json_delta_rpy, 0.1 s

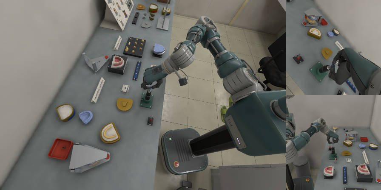R 424 -247 138, 1 0 -100, 100 1 1, 3, tips 18 33 106, 19 56 109, 6 44 67, -10 41 59, -22 40 54. Base. Camera 565 93 693, -16 -47 -87, -98 14 10

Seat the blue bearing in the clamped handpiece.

{"arm": {"position": {"x": 0.1, "y": -0.1, "z": -1.1}, "grip": 0.00}}
